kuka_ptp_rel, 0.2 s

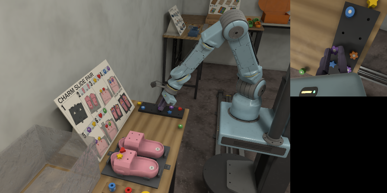R joints -55 31 -42 131 -69 -28 -98, 492 185 44, 43 25 -87, 49 -87 -1, 20. Torso joints 403. Base. Camera 272 1150 673, 26 -82 -50, -95 -30 0

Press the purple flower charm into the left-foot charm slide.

PTP_REL {A1 -2.66, A2 -2.30, A3 1.06, A4 -2.76, A5 -11.67, A6 4.31, A7 12.05}
GRIP(0.0)
